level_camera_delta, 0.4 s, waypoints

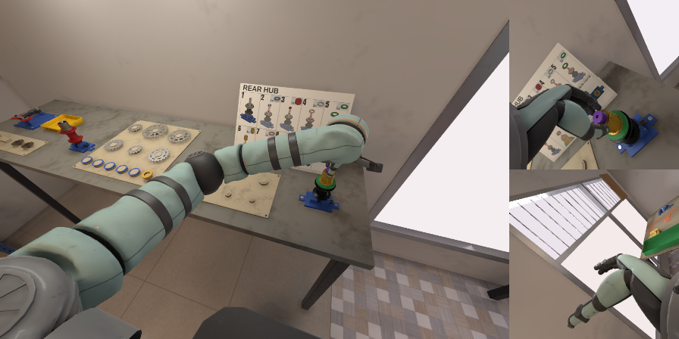R 359 -40 130, 4 -9 100, 100 4 -4, 81, tips 13 -10 103, 18 89 104, 3 90 105. L 207 387 385, 1 100 3, -34 4 -94, 27, tips 13 -19 105, 20 -58 106, 5 -59 105. Base. Head 18 41. Camera 548, -2 70 71, 100 2 0

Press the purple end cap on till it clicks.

R501501501500500500500 L500500500501500499490t500495500i500506500m500505500 B500500500
